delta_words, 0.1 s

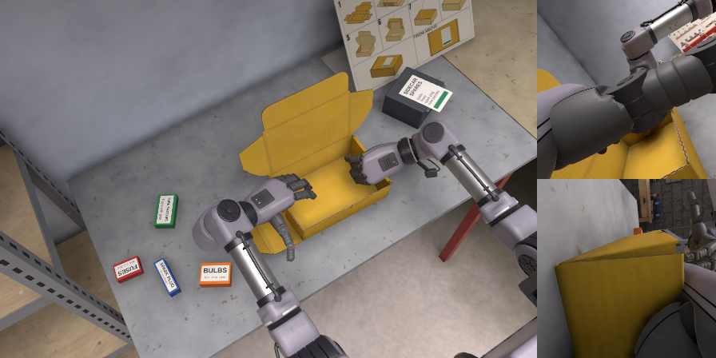R 128 1003 591, -60 68 42, -69 -18 -70, 25, tips 15 -10 122, 20 34 109, 5 25 101, -9 20 96, -29 51 107. L -13 934 465, 41 86 30, -69 51 -51, 81, tips 118 7 27, 24 -91 126, 5 -88 125, -14 -84 122, -37 -92 108. Base. Camera 1028, -7 86 50, 100 8 0

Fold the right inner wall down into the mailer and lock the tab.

R left 2 down 17 near 6 tipaway 1 tipleft 2 close 1t500501500i500500500m500501500r500496493l500500501 L down 1 near 2 tipaway 0t500500499i500500500m500500499r500500500l499500500
